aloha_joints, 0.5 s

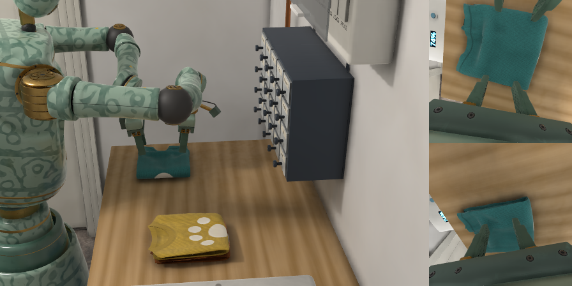R joints 100 34 -99 99 122 -90 -69, 496 -119 833, -11 13 -99, -35 -93 -8, 45. L joints 101 -4 -101 104 109 -102 121, 380 -77 831, 16 4 -99, -35 -93 -10, 45. Torso joints 231. Base. Camera -49 -1571 1631, 36 81 -46, 91 -41 -1
[1.757, -0.070, -1.772, 1.813, 1.902, -1.788, 2.108, 0.41, 1.746, 0.589, -1.729, 1.724, 2.123, -1.579, -1.207, 0.41, 0.231, 0.000, 0.000, 0.000]

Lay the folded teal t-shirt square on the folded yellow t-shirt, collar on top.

[1.741, -0.273, -1.798, 1.634, 1.919, -1.796, 2.137, 0.41, 1.721, 0.771, -1.741, 1.850, 2.068, -1.532, -1.282, 0.41, 0.232, 0.000, 0.000, 0.000]
